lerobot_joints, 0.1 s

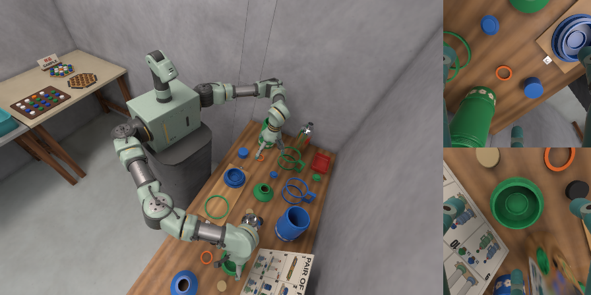R joints 93 18 -99 53 -115 103 45, 646 -169 134, -1 0 -100, -73 68 0, 130, tips 0 -73 147, 63 36 146, -63 36 147. L joints 93 58 -79 116 -128 127 -77, 430 297 223, 0 0 -100, 0 -100 0, 142, tips 0 82 147, 71 -41 147, -71 -41 147. Torso joints 338. Base. Camera 698 -355 1025, -42 47 -78, 71 70 4
{"right_j1.pos": 92.7, "right_j2.pos": 18.0, "right_j3.pos": -99.1, "right_j4.pos": 52.9, "right_j5.pos": -114.9, "right_j6.pos": 102.8, "right_j7.pos": 45.3, "right_grip.pos": 91, "right_thumb_x.pos": 0.0, "right_thumb_y.pos": -73.1, "right_thumb_z.pos": 146.9, "right_index_x.pos": 63.2, "right_index_y.pos": 36.3, "right_index_z.pos": 146.5, "right_middle_x.pos": -62.9, "right_middle_y.pos": 35.8, "right_middle_z.pos": 147.1, "left_j1.pos": 93.3, "left_j2.pos": 58.2, "left_j3.pos": -78.6, "left_j4.pos": 115.6, "left_j5.pos": -127.6, "left_j6.pos": 127.4, "left_j7.pos": -76.9, "left_grip.pos": 100, "left_thumb_x.pos": 0.0, "left_thumb_y.pos": 82.0, "left_thumb_z.pos": 146.6, "left_index_x.pos": 71.1, "left_index_y.pos": -41.0, "left_index_z.pos": 146.5, "left_middle_x.pos": -71.1, "left_middle_y.pos": -41.0, "left_middle_z.pos": 146.5, "t1.pos": 337.6, "forward.pos": 0.0, "left.pos": 0.0, "turn_left.pos": 0.0}

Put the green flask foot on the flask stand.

{"right_j1.pos": 87.3, "right_j2.pos": 17.5, "right_j3.pos": -98.5, "right_j4.pos": 51.7, "right_j5.pos": -115.8, "right_j6.pos": 97.3, "right_j7.pos": 47.4, "right_grip.pos": 92, "right_thumb_x.pos": 0.0, "right_thumb_y.pos": -73.0, "right_thumb_z.pos": 146.9, "right_index_x.pos": 62.5, "right_index_y.pos": 36.1, "right_index_z.pos": 147.2, "right_middle_x.pos": -63.2, "right_middle_y.pos": 35.9, "right_middle_z.pos": 147.0, "left_j1.pos": 93.3, "left_j2.pos": 58.2, "left_j3.pos": -78.6, "left_j4.pos": 115.6, "left_j5.pos": -127.6, "left_j6.pos": 127.4, "left_j7.pos": -77.0, "left_grip.pos": 100, "left_thumb_x.pos": 0.0, "left_thumb_y.pos": 82.0, "left_thumb_z.pos": 146.6, "left_index_x.pos": 71.1, "left_index_y.pos": -41.0, "left_index_z.pos": 146.5, "left_middle_x.pos": -71.1, "left_middle_y.pos": -41.0, "left_middle_z.pos": 146.5, "t1.pos": 337.7, "forward.pos": -0.1, "left.pos": 0.0, "turn_left.pos": 0.0}
